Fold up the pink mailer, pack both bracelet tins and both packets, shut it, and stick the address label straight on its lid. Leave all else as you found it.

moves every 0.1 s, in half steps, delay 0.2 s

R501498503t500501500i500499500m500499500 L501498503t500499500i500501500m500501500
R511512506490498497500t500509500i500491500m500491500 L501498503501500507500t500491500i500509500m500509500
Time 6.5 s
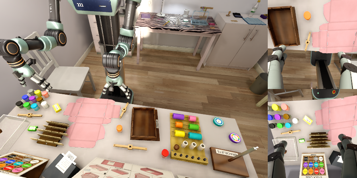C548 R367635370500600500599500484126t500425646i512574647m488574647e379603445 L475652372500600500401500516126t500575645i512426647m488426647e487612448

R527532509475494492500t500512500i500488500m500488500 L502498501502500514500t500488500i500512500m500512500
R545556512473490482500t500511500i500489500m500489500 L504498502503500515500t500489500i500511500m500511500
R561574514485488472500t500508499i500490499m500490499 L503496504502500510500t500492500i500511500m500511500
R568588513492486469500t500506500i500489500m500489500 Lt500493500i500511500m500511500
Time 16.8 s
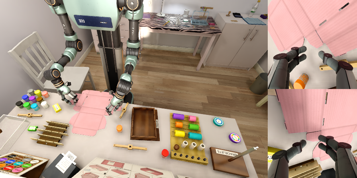C548 R391695387531592475594466492030t500476645i512523647m488523647e387635482 L465695369462592487565536566030t500524645i512477647m488477647e501635454

R576500575459484479500t500505500i500494500m500494500 L507508479530474538500t500496500i500506500m500506500
R577500581456482477500t500505500i500494500m500494500 L507508479529474540500t500496500i500505500m500505500
R579502582455482474500t500505500i500494500m500494500 L505508478529474540500t500496500i500506500m500506500
R577502576455482474500t500505500i500494500m500494500 L503508477529474540500t500496500i500506500m500506500
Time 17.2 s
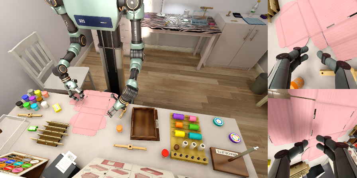C548 R405695400546578457588454511016t500482645i512516647m488516647e393630504 L465697365442581496543535583018t500519645i512484647m488484647e510633444

R574506575458484476500t500505500i500494500m500494500 L503508477527476539500t500496500i500506500m500506500
R555522558466488482500t500505500i500494500m500494500 L503508481524478533500t500496501i500506500m500506500
R535538536479492489500t500505500i500494499m500494499 L503506486518482525500t500496500i500506499m500506499
R516542517489496494500t500505500 L501502494510490514500t500495500i500505500m500505500
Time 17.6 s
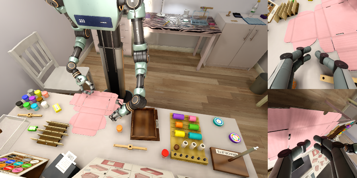C548 R421696415563554444577447536004t500488645i512509647m488509647e396625516 L466698360422562498518526595006t500514645i512491647m488491647e514630433

R505538507t500501500i500499500m500499500 Lt500494500i500503500m500503500
R499534502498498499500t500505497i500495498m500495498 Lt500495500
R499530502t500508496i500493497m500493497 L496500503500500500500t500497499i500503499m500503499
R499520502t500508496i500492497m500492497 L483502498t500493496i500506497m500506497
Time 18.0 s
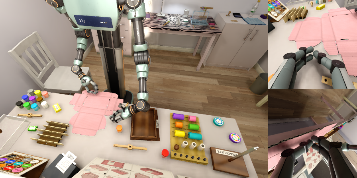C548 R425704418566547442574447541000t500493645i512505647m488505647e395627513 L466699358417555497510521597000t500508646i512496647m488496647e514629430

Rt500505498i500495498m500495498 L468504492t500489494i500509495m500509495
Rt500500501i500499500m500499500 L460504490t500484491i500512493m500513493
L460506490t500490495i500508496m500508496
Rt500501500 L460506490t500497499i500502499m500502499
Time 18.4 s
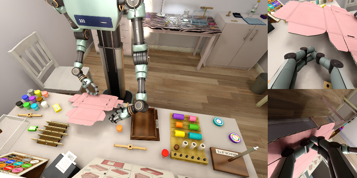C548 R425708418566547442574447542000t500495644i512502646m488502646e394627511 L462700357417555497510521597000t500505644i512498645m488498645e510628428

L460506490t500500501i500500501m500500501
L460504490t500501500
L466504491m500501500
L478502495i500500499m500500499
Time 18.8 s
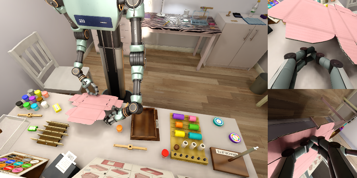C548 R425708418566547442574447542000t500494645i512503646m488503646e394627511 L454701355416555497510521597000t500505645i512497646m488497646e506627425

Li500501499m500501499
Lt500498499
Lt500498500
hold
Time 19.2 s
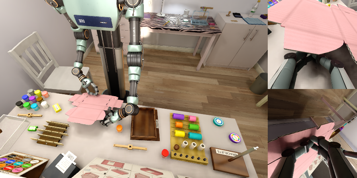C548 R425708418566547442574447542000t500494645i512503646m488503646e394627511 L450702354417555497510521597000t500506644i512497646m488497646e503626422

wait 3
R500496500
R500478496
R499460488
R500452470
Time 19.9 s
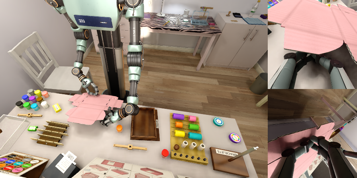C548 R425707418566547442574447542000t500494645i512503646m488503646e395627512 L450702354417555497510521597000t500506645i512497646m488497646e503626422

R503458452497500501500
R505468430495500502500
R507480418493500501500
R507494425493500501500
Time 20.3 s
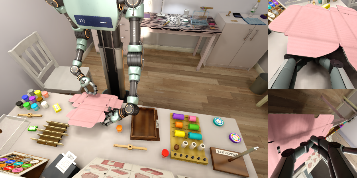C548 R425699411566547441574448542000t500494645i512503646m488503646e397628509 L450702354417555497510521597000t500506645i512497646m488497646e503626422

R505506442
R502520470
R501530489
R499536502
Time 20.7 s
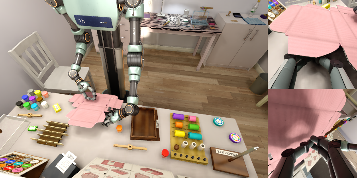C548 R426698396566545440575450544000t500494645i512503646m488503646e397632498 L450702354417555497510521597000t500506645i512497646m488497646e503626422

R498534504t500504498i500496498m500496498 L499496502497502501500
R499526506 L495490504482514500500
R501520507 L492484507465526498500t500493496i500506497m500506497
Rm500496499 L488480510454536498500t500488494i500509496m500509496
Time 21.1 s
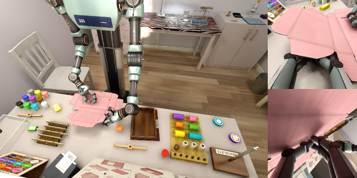C548 R426703395566544439574450544000t500495644i512505646m488503646e395632495 L450702354416555497511522597000t500506645i512497646m488497646e503626422

L485480512450538496500t500487493i500511495m500511495
Ri500493499 L483478516449540498500t500486492i500512494m500512494
Rt500501500i500495500m500498499 L483478520449540498500t500485491i500513493m500513493
L483472527449542498500t500483490i500514493m500514493
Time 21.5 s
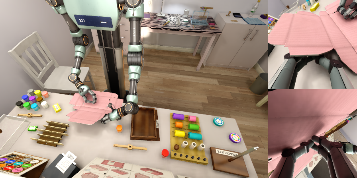C548 R426703394566544439574449544000t500495644i512506646m488503646e395633495 L448698356417556499533551579000t500504644i512499645m488499645e503628426

R504518509 L484468535452544497500
Ri500494499 L485466542452546497500t500486492i500512494m500512494
L487468543454544498500t500493496i500505497m500505497
L489472546456542497500t500499499i500500499m500501499
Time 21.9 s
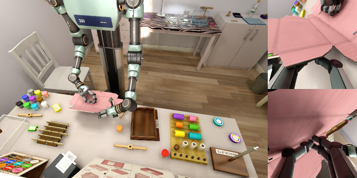C548 R425703394566544439574449544000t500495645i512507647m488503646e395633495 L446692361418557504552573545000t500503643i512500645m488500645e502631433

L492476550461538498500t500502501i500498501m500498501
L493482553468532497500t500502500
L493488553472528497500m500499500
L488496553483518498500
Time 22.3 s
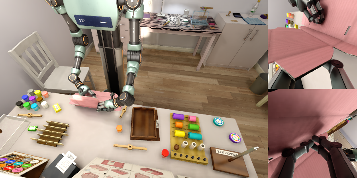C548 R425703395566544439574449544000t500495645i512507647m488503646e395633495 L444687371420560510560580505000t500505644i512498646m488498646e501633442

L484504553494508499500i500499500
L480514551499502497500
L482518547
L485524542500500496500
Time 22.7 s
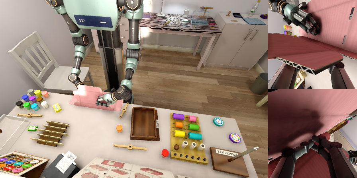C548 R426703395566544439574449544000t500495645i512506647m488503646e395633495 L441687382423562512562578490000t500506644i512498645m488497646e499635452

L487528534
L493520519
Li500502500m500502500
hold
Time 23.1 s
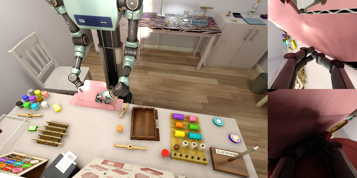C548 R426703395566543439574449544000t500495645i512506647m488503646e395633495 L438692389424564512563577490000t500506644i512497646m488497646e496635458

hold
L506486485
L512474468501500503500t500499500
L518470453
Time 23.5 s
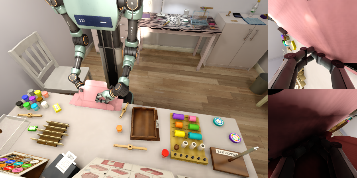C548 R426703395566543439574449544000t500495645i512506647m488503646e395633495 L438691389424564512563577490000t500506644i512497646m488498646e496635458

L522480448501498503500t500499500i500500499m500499500
L521486446503496504500
L521494443509492505500
L514504442519482503500i500501500
